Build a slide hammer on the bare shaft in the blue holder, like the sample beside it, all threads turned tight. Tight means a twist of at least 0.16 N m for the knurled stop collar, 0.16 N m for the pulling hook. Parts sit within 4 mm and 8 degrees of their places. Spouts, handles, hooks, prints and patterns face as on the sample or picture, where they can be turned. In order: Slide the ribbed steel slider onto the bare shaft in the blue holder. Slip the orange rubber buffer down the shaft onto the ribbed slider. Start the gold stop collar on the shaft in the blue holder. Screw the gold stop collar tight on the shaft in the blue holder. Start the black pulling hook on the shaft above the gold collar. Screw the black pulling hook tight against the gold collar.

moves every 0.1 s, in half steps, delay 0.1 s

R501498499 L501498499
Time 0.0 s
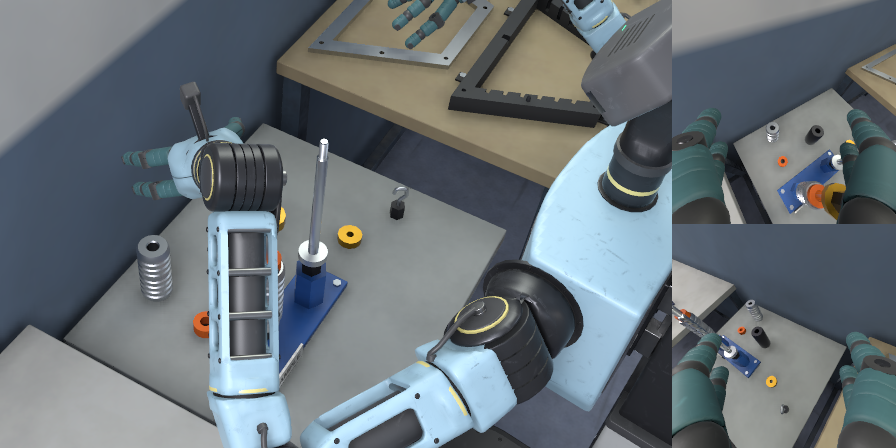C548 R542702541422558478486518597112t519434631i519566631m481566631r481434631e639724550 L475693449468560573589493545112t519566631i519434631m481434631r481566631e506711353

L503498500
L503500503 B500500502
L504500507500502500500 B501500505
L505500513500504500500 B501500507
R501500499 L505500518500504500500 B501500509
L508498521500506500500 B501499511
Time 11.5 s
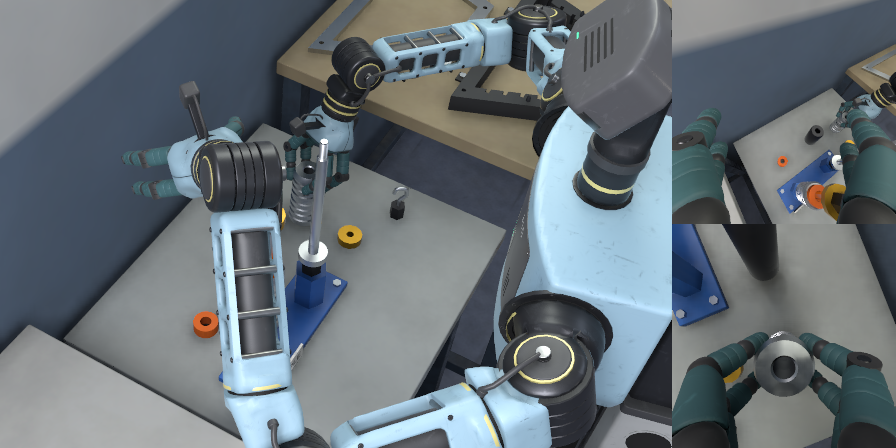C548 R513775522471593476436500577026t520479630i519521630m481524631r481478630e603723558 L475693449468561573589493546112t519566631i519434631m481434631r481566631e511712356

Ri501462478m501459476r501539478
Ri501462478m501459476r501539478
R503502497t499518494i501470486m501467485r501531486
Rt499506499i500489497m500488497r500511497
Rt500499500i500501500m500501500r500499500
R503502500t500498500i500503500m500503500r500497500
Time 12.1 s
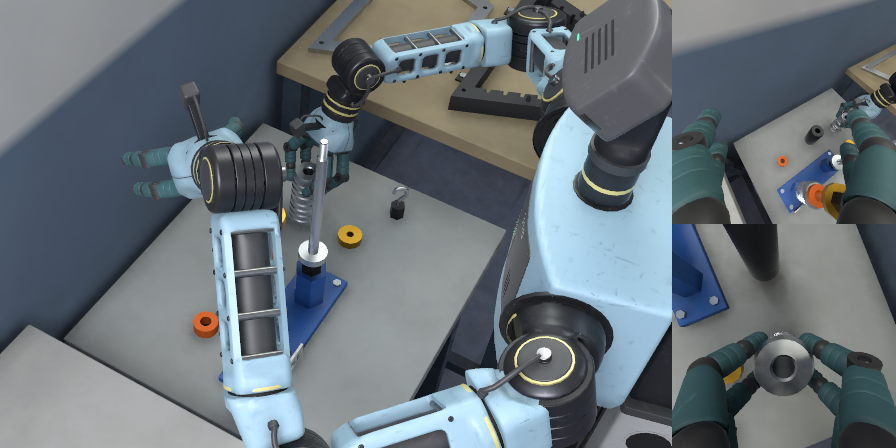C548 R513775521471593476436500577028t520478630i519522631m481525631r481477631e602723558 L475693449468561573589493546112t519566631i519434631m481434631r481566631e511713356

Rt500496500i500505500m500505500r500496500
Rt499489500i500512500m500510500r500490500
Rt499488500i500512500m500507500r500489500
Rt498489500i500508500r500493500
Rt499497500i500503500r500498500
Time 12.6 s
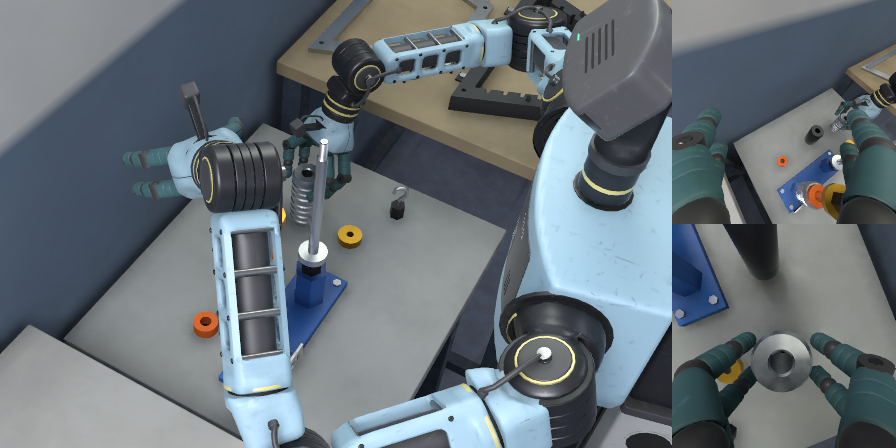C548 R514775522471593476436500577052t520465631i519534631m481534631r481466631e603723558 L475693449468561573589493546112t519566631i519434631m481434631r481566631e511713357

Rt499501500
R501496499t500503500
R501484499
R503468500
R503448500
R501434499
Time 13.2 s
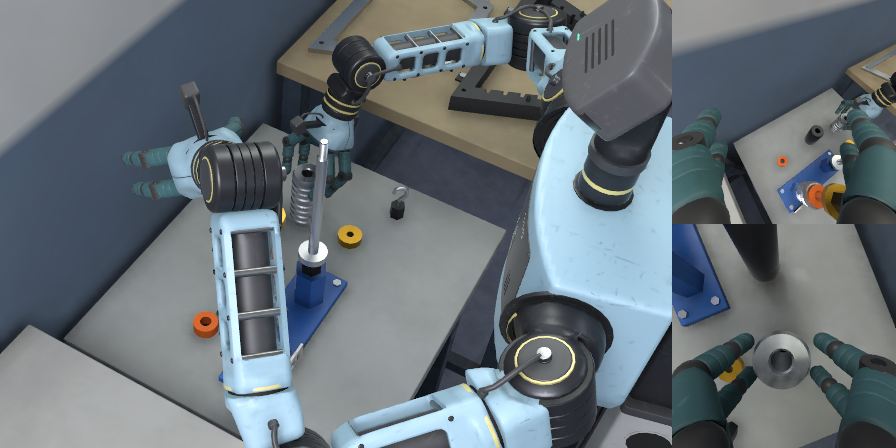C548 R514773522471593476436500577054t519465631i519535631m481534631r481465631e603722558 L475693449468561573589493546112t519566631i519434631m481434631r481566631e511713357

R501438499
R501450499
R501472499
R501486499
hold
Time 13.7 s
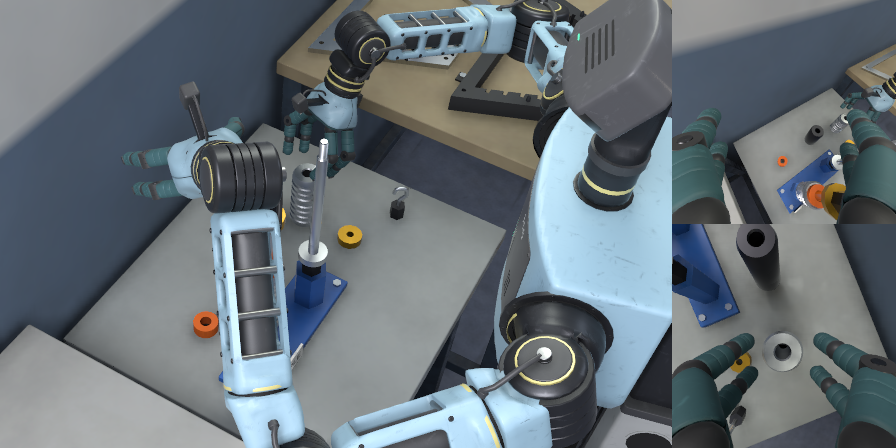C548 R514762522471593476436500577054t519465631i519535631m481534631r481465631e602719559 L475693449468561573589493546112t519566631i519434631m481434631r481566631e511713357

hold
R501498499
hold
hold
hold
R500498497
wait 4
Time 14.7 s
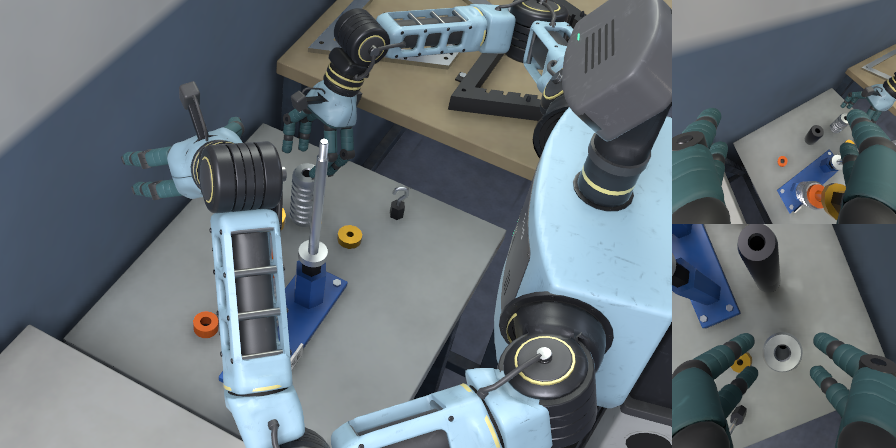C548 R513762522471593476436500577054t519465631i519535631m481534631r481465631e601720559 L475693449468561573589493546112t519566631i519434631m481434631r481566631e511713357

R496500499 L500498497 B499500499
R490500499500498500500 L493498496500498500500 B496501497
R480498498 L487498493 B493501495
R474496495501496501500 L483498492500496500500 B491502493
R466496495501496501500 L477498489 B489502491
R459500494500496500500 L470500488500494500500 B487502490
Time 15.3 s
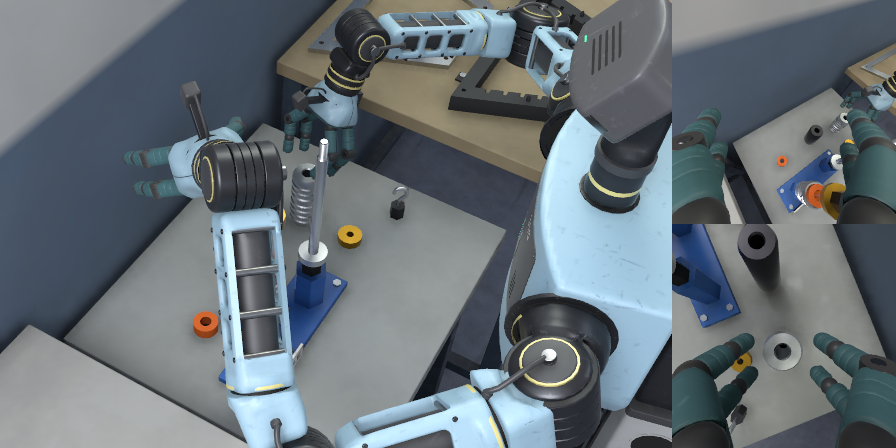C548 R514762522471593476436500577054t519465631i519535631m481534631r481465631e602722557 L475693449468561573589492545112t519566631i519434631m481434631r481566631e512712357

R455500496500494500500 L468500487 B486502490
R452498496 L467498488501494501500 B486503489
R450498495501494501500 L466498487501494501500 B486503489
R450498495501494501500 L466498487500494500500 B486503489
R456498494 L470500488500494500500 B487502490
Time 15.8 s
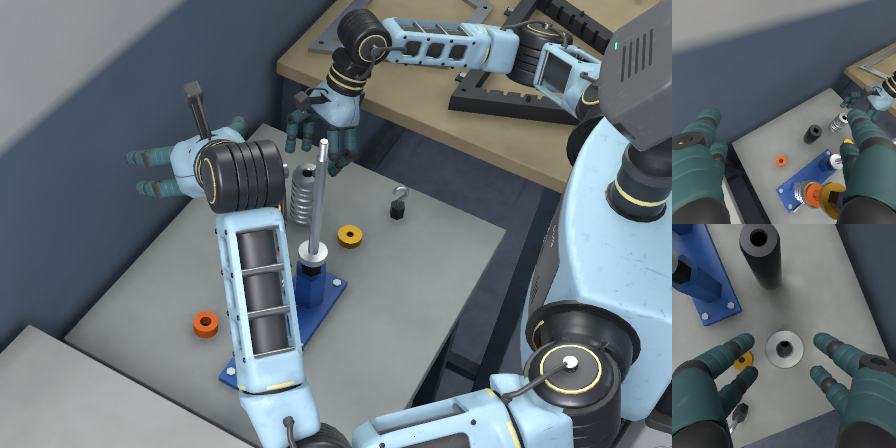C548 R514762522471593476437501577054t519465631i519535631m481534631r481465631e604726551 L476693449468561573589492545112t519566631i519434631m481434631r481566631e516712357

R462498497501496501500 L474498490 B489502491
R469498498 L477500492501496501500 B491502493
R474500498500498500500 L481500494 B494501495
R484498496500498500500 L489500495500498500500 B497501497
hold
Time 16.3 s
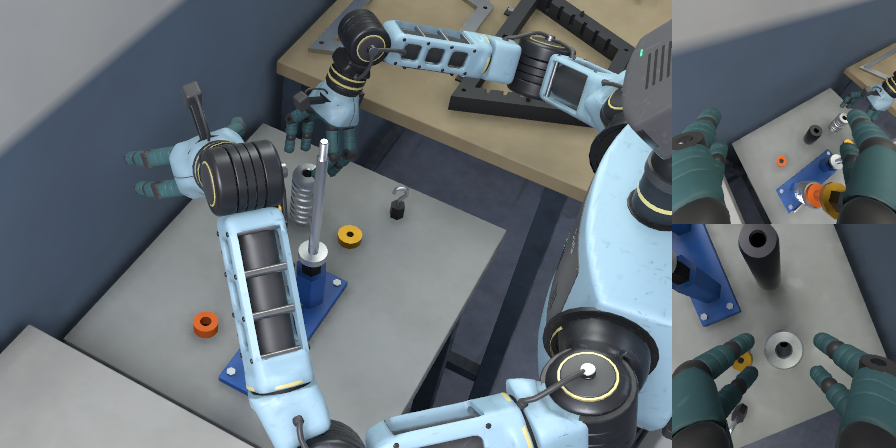C548 R514762522471593476437500577054t519465631i519535631m481534631r481465631e604728545 L476693449468560573589492545112t519566631i519434631m481434631r481566631e519711358

hold
hold
R503498500
hold
hold
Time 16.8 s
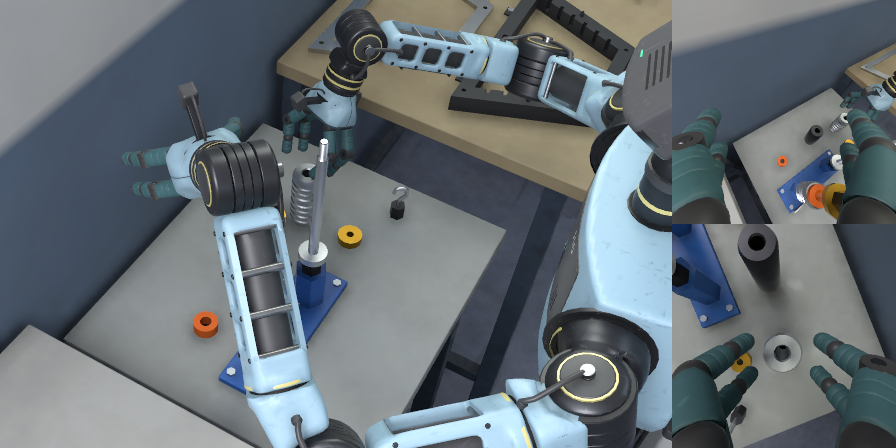C548 R513762521471593476436500577054t519465631i519535631m481534631r481465631e603728545 L475693449468561573589492545112t519566631i519434631m481434631r481566631e519711358

hold
R501498499e499482507
Re502458518
Re502438524
Re505432524
Re503432520
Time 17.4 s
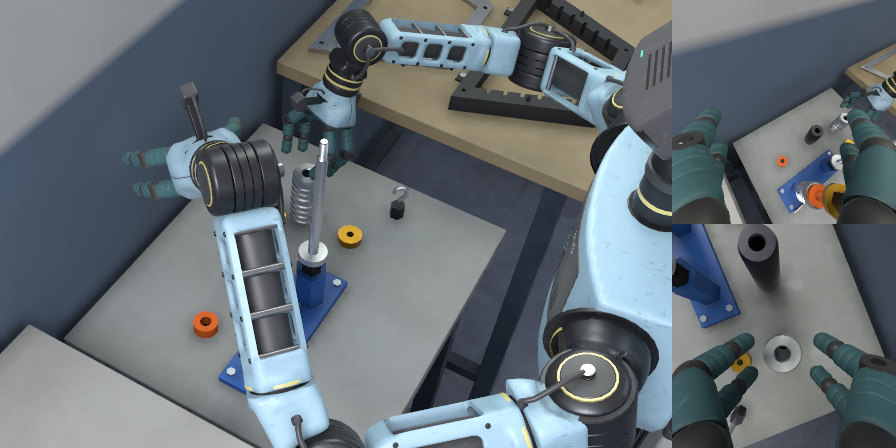C548 R513762521471593476436500577054t519465631i519535631m481534631r481465631e604722547 L475693449468561573589492545112t519566631i519434631m481434631r481566631e518711358

Re502434516
Re500436511
Re496438507
Re496440504
R503500500t500498500i500502500m500503500r500497500e492440500 Le500500500
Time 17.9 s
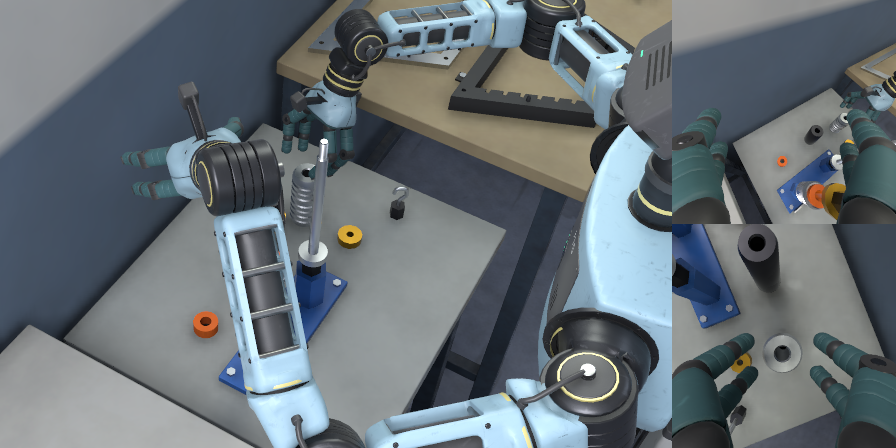C548 R513762521471593476436500577054t519465631i519535631m481534631r481465631e604708551 L475693449468561573589492545112t519566631i519434631m481434631r481566631e519711358

R503500500497500503500t500486500i500514500m500515500r500486500e500458500
R504500501493502507500t500482500i500518500m500518500r500482500e511478502
R506500500488506516500t500486500
R504500498481508523500i500508500
R504500498478510529500
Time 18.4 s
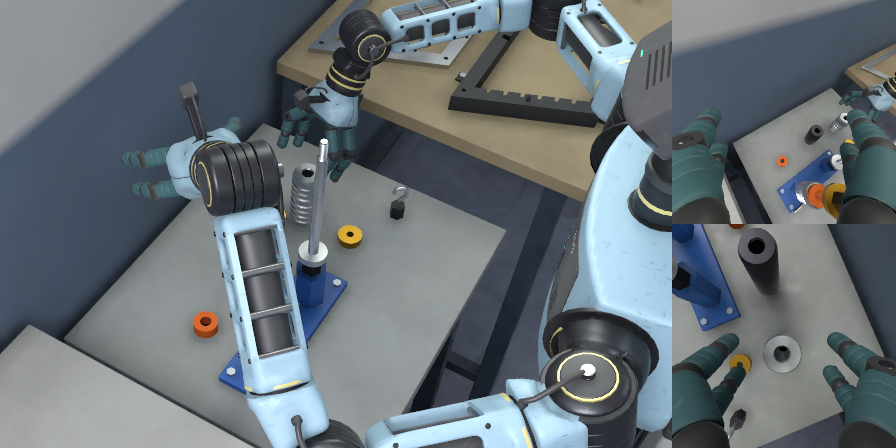C548 R513762521467590473437500578085t519449631i519550631m481550631r481450631e606700552 L475693449468561573589492545112t519566631i519434631m481434631r481566631e519711358

R504500498474512533500
R504500498474514536500
R504500498474514536500
R506500497476514538500
R506500497477514536500
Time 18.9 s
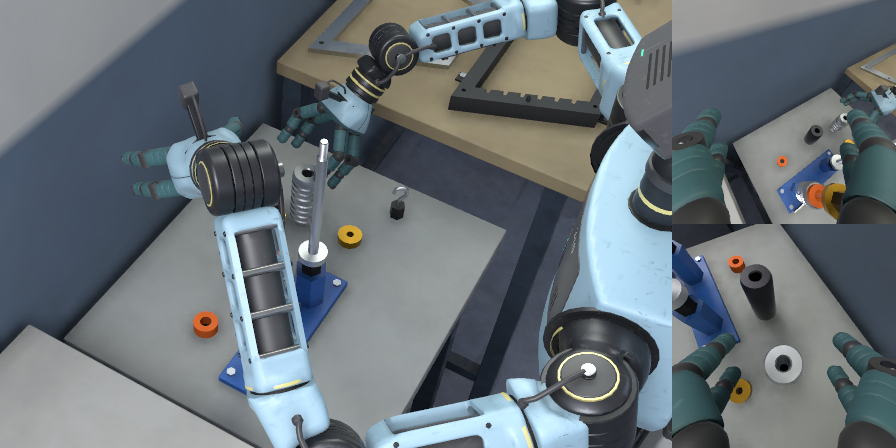C548 R513762521444574463445500583090t519447631i519553631m481553631r481448631e618704554 L475693449468561573589492545112t519566631i519434631m481434631r481566631e519711358

R504502498479518537500
R504502498480522536500
R503504497484526534500
R504504496487530532500
R503504491488532530500
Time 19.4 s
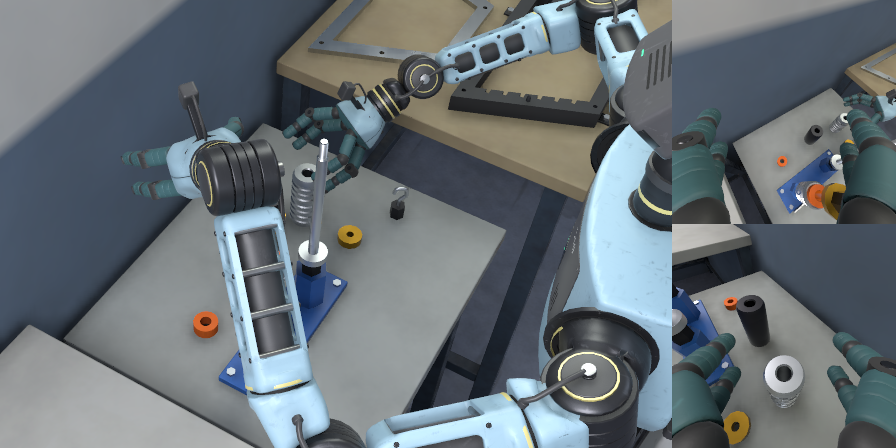C548 R513762521422550463457500590090t519447631i519553631m481553631r481447631e627707554 L475693449468561573589492545112t519566631i519434631m481434631r481566631e519711358

R503502491490536529500e489486503
R503504494494540524500e476486502
R503506497496542519500
R503508497498544517500
R503508497499544516500
